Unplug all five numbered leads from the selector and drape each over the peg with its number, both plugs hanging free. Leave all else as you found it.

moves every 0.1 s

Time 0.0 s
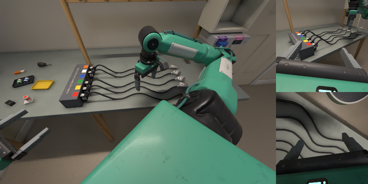C549 R508598344500600499432499427110e595572357 L411586288548507587586516451110e409651184

R500499499 L500499499
R500498499 L500498499
R500495499e499497500 L500495499e500496500
R500491499e499492500 L500491498e501491500
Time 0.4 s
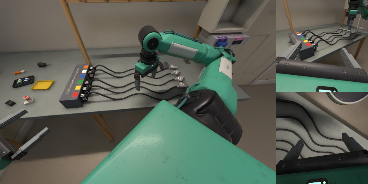C549 R508598344500600499432499427110e595572357 L411586288548507587586516451110e409651184

R500486498e499487500 L500487498e501487500
R501483498e499485500 L500483498e500484500
R500479499e499483501 L500479499e499480501
R500475499e497482502 L500475499e498478502
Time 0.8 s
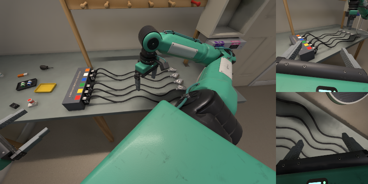C549 R508597344500600499432499427110e595573357 L411586288548507587586516451110e409652184

R500471499e495483503 L500472499e496476503
R501473498e496482502 L500473499e497477502
R500477499e499480501 L500477499e499478500
R500479499e500479500 L501479498e501479499
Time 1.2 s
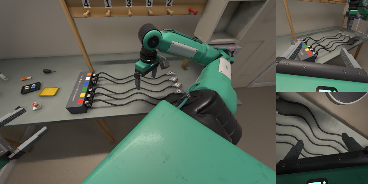C549 R508596344500600499432499427110e594574358 L411584288548507587586516451110e408651185

R500478499e499479500 L500479498e501479500
R501477498e499481501 L500478499e500479501
R501478499e499481500 L500478499e500479500
R500478499e499480501 L500478499e500479500
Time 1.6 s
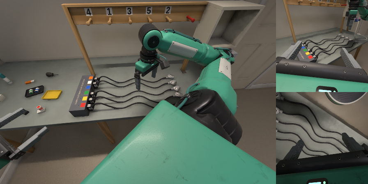C549 R508596344500600499432499427110e595574358 L411585288548507587586516451110e408651185

R500478499e499480501 L500479498e501479500
R500479498e499480500 L500479498e501479500
R500478498e499480501 L500478498e500478500
R500478499e499479501 L500477499e500478500
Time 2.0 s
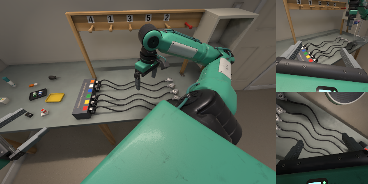C549 R508596344500600499432499427110e595574358 L411585288548507587586516451110e408652185

R500477499e499480501 L500477499e500478501
R501478499e499480500 L500478499e500478500
R501476498e499480501 L500477498e500478500
R500476498e498480501 L500477498e499478500
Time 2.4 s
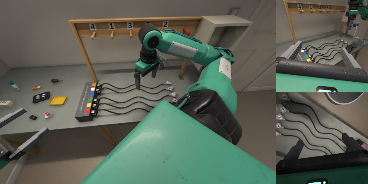C549 R508596344500600499432499427110e595574358 L411585288548507587586516451110e408652185

R500478498e498480501 L500478498e500479500
R500478499e499480501 L500478499e500479501
R500477499e499480501 L501478499e500479501
R500477499e498481501 L501477498e500479501
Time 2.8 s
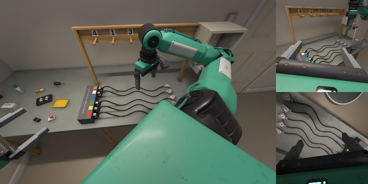C549 R508596344500600499432499427110e595573358 L412584288548507587586516451110e408651185

R501479498e499481500 L500478498e500479500
R501478498e499481500 L500478498e500478500
R500477498e499480501 L500478499e500478500
R500477499e498479501 L500478498e500478500
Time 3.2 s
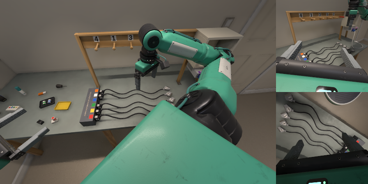C549 R508596343500600499432499427110e595574358 L411585288548507587586516451110e408652185

R500478499e499480500 L500478498e500479500
R500478499e499481500 L500478498e500479500
R500479498e500480500 L500479499e501479500
R501482498e502478499 L500482499e503480498
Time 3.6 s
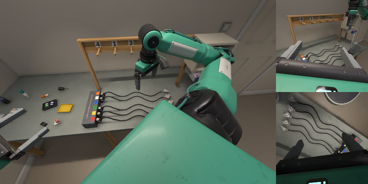C549 R508597344500600499432499427110e595574358 L411585288548507587586516451110e408652184

R501487498e502481499 L500487498e504484498
R501491498e500489500 L500491498e502490499
R500495498e498499501
Re498502501
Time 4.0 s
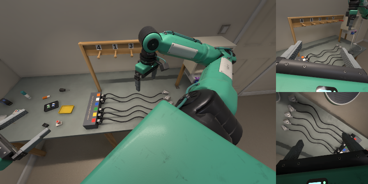C549 R508598344500600499432499427110e596572357 L411587288548507587586516451110e409651184

hold
hold
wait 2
R499499499501500501500
R495500501501500502500
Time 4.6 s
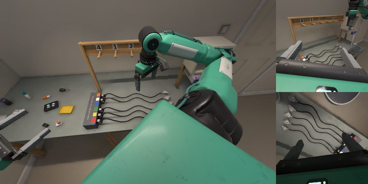C549 R508598344499600499432499427110e596572357 L411586288548507587586516451110e409651184

R491502504502500504500
R487503506503500506500e497504501
R483504508504500508500e497504501
R478504511505500510500e498504501
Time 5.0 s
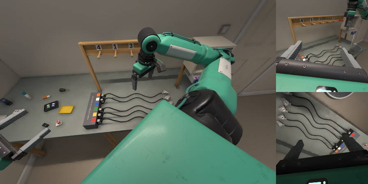C549 R503599346492600503432496427110e595573358 L411586288548507587586516451110e409651184

R474504514506500511500e497505502
R471504516507499513500e497506501
R468504518508498515500e495508501
R465502520510497516500e496508501
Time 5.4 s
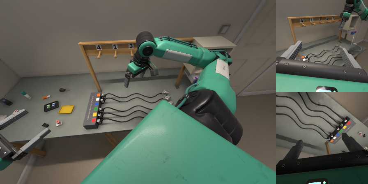C549 R491602354474596512434491425110e594575358 L411586288548507587586516451110e409651184

R462499523512497517500e494508502
R460497524514496518500e495508502
R458494524516494519500e495510502
R458491523518492520500e495512500
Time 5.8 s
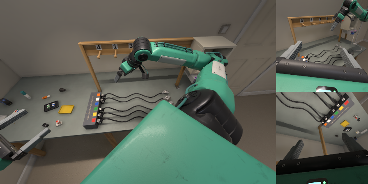C549 R474602364450583526441490420110e591579359 L411586288548507587586516451110e409651184

R458488521520491520500e495510501
R459485517522489520500e494510501
R460482511524487519500e493512501
R461481505526485519500e493513500
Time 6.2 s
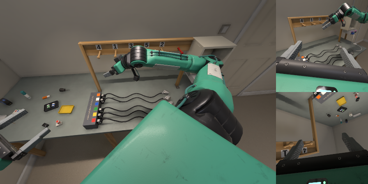C549 R457596372426556537456501410110e589584359 L411586288548507587586516451110e409651184

R463481497528483518500e493513500
R466481487529480517500e493514500
R469484476530478516500e492514500
R473489466532477515500e492516499
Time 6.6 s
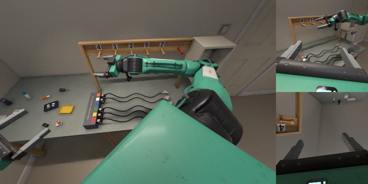C549 R442589368407521530477531408110e586589359 L411586288548507587586516451110e409651184

R478495456533475513500e491517498
R483502448534473511500e491516499
R489508443534473510500e490515499
R494513439535473510500
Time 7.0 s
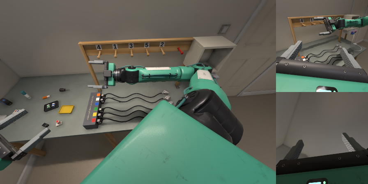C549 R435590348400497497500570428110e583595359 L411586288548507587586516451110e409651184

R498519440536473509500
R502523444537475509500e487521496
R503524452537478509500e487523495
R503527460538481509500e486525493
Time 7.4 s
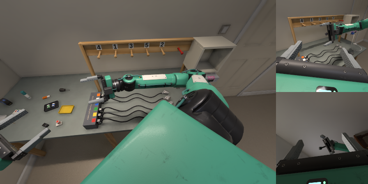C549 R435599326409496459506597475110e578604357 L411586288548507587586516451110e410651184

R502528469538483509500e485526492
R501530478538486509500e486526490
R500532487537488508500e486526489
R498534494535490506500e486525488
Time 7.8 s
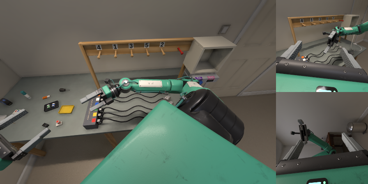C549 R436612316419512443493595530110e573615353 L411586288548507587586516451110e410651184

R497536500534492504500e486525487
R497537506533494503500e488524486
R497538511532495501500e488523486
R498537515530496499500e489521486
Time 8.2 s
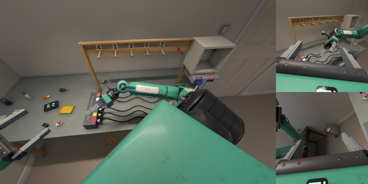C549 R434628318424535446483570569110e568625347 L411586288548507587586516451110e410651184

R499536519528497497500e489520485
R501534521526498496500e490518485
R502532522524499495500e491517486
R504530523522500494500e492516486
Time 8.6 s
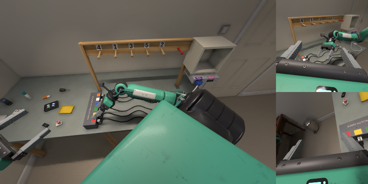C549 R434643327428557461483540590110e564633341 L411586288548507587586516451110e410651184

R505527523520500493500e492514487
R506524522518501493500e492512487
R507522521515501493500e493512488
R509519520513501493500e494510489
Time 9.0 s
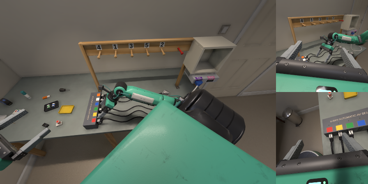C549 R437654337434572478486517597110e562638335 L411586288548507587586516451110e410651184

R509516518512501493500e494509490
R508513515510501494500e495507492
R507511512508502495500e495506493
R506508510506501495500e496505495
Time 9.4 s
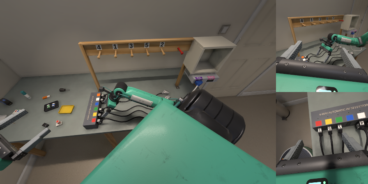C549 R440660344440579489488504599110e561641331 L411586288548507587586516451110e410651184

R505506507505501496500e496504496
R503503504e497503498
R502501501e499501499
hold
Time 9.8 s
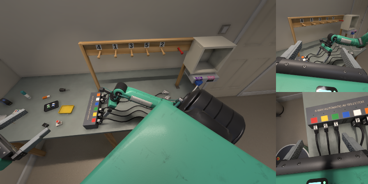C549 R441662346443582493489500599110e560642330 L411586288548507587586516451110e410651184

hold
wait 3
R500498498
hold
hold
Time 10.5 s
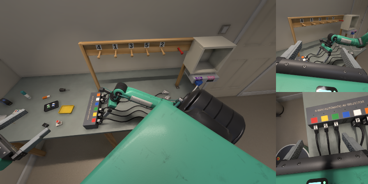C549 R441662346443582493489500599110e560642330 L411586288548507587586516451110e410651184

R501499499
hold
R500500499501500500460
R496506496501500500460
R492513493500500500460
R489519492500500500460
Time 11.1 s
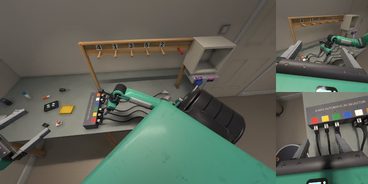C549 R439664345443582494489500599067e559643329 L411586288548507587586516451110e410651184

R487522491500500500471
R487523491
R487523491
R487522491
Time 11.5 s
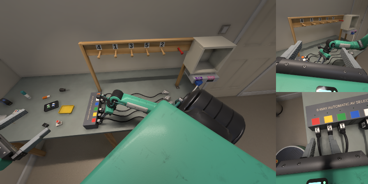C549 R434674342443582494489500599038e555646325 L411586288548507587586516451110e410651184

R487523490
R487522491
R487523491e486508488
R487523492
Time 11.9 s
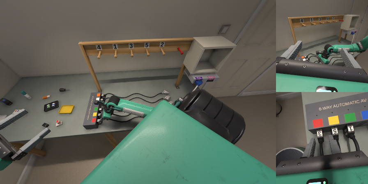C549 R428684338443582494489500599038e550649321 L412586288548507587586516451110e410651184

R489524493
R491523495 L501499499
R493521497
R497512499
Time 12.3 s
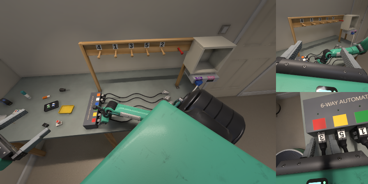C549 R424694336443582493489500599038e546651318 L412586288548507587586516451110e410651184

hold
hold
R501499499501500500462
hold
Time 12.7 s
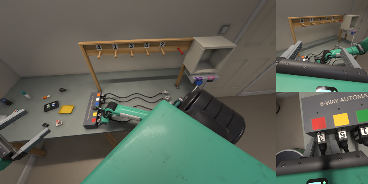C549 R424695336443582494489499599028e545651318 L412586288548507587586516451110e410651184

R500499499500500500500
hold
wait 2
R504499499
R508499500
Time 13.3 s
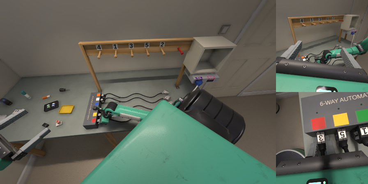C549 R424695336443582494489499599019e546651317 L412586288548507587586516451110e410651184

R512499500
R517499500
R519500501
R517502501
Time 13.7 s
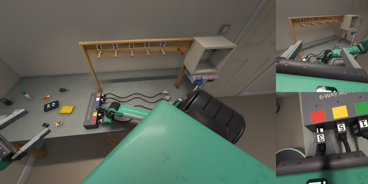C549 R429696336443582494489500599019e550651318 L412586288549507587586516451110e410651184

R508504501 L501499499
R503506501500500500519
R501504500 L498500499
hold
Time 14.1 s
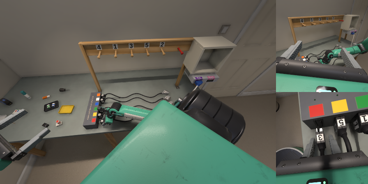C549 R430698337443582494489500599038e552651317 L411586288548507587586516451110e410651184

hold
hold
hold
hold
R500491499
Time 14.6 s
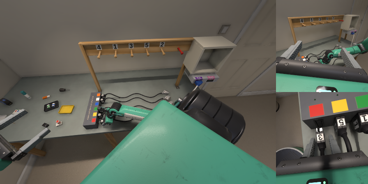C549 R430698337443582494489500599038e552651317 L411586288548507587586516451110e410651184

R499480500
R496468504
R493464510e489496512
R489476522e484495514
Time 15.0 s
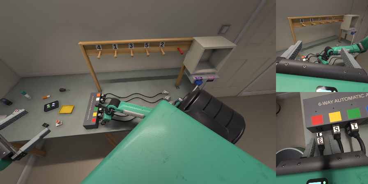C549 R428687339443582494489499599038e550649321 L412586288548507587586516451110e410651184

R486493531e481494515
R488511525e483497509
R491521513
R494523502
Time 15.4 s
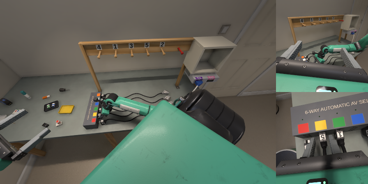C549 R423689348443582494489500599038e544648324 L412586288548507587586516451110e410651183

R496518500
R498511499
hold
hold
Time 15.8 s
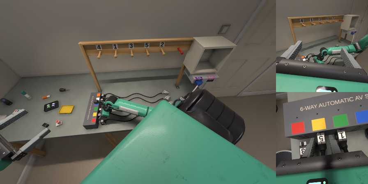C549 R422695349443582494489500599038e542649323 L412586288548507587586516451110e410651184

R501499499500500500462
hold
hold
hold
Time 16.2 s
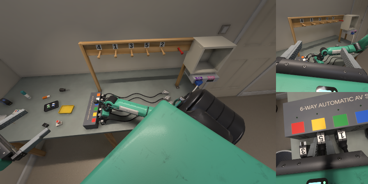C549 R422695349443582494489500599019e542649323 L412586288548507587586516451110e410651184

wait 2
R504499500
R508499500
R513499500
R517499501
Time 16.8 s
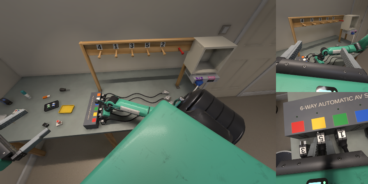C549 R424695349442581494489499599019e545649323 L412586288548507587586516451110e411651183

R519500501500500499500
R517501501
R508504501
R503506500500500500519 L498500500
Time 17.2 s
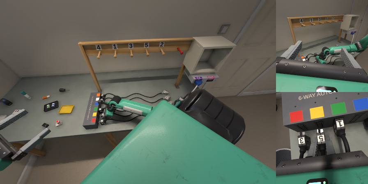C549 R428696349443582494489500599019e548648323 L412586288548507587586516451110e409651184

R501504500
hold
hold
R501499499
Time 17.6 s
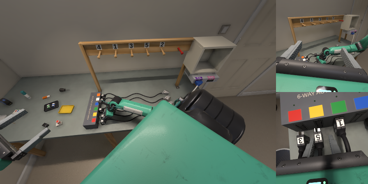C549 R429697349442582494489500599038e549648323 L412586288548507587586516451110e410651184

hold
hold
hold
R500491499
R499481500
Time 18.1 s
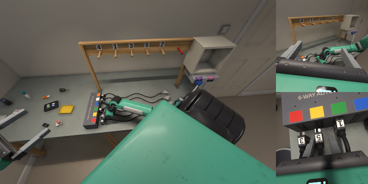C549 R429695349442582494489500599038e549648323 L412586288548507587586516451110e410651184

R496469504
R493465511e490494512
R489477522e483493513
R487496530e479494513
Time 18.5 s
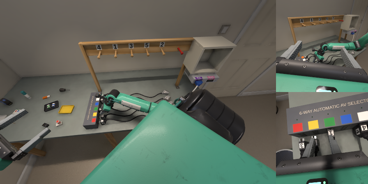C549 R425685356443582494489499599038e545646328 L412586288548507587586516451110e410651184

R488512524
R491520512500500501500
R494522502 L501499498
R496518499
